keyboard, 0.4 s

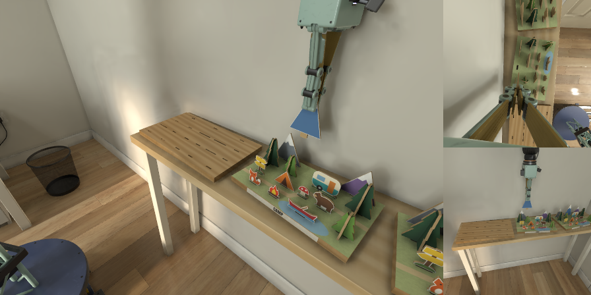R 222 201 526, 0 100 -2, -74 -1 -67, 3. Camera 1184, 0 54 84, 100 0 0

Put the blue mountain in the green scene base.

> d38 f51 s38 i1 e1 j1 x3
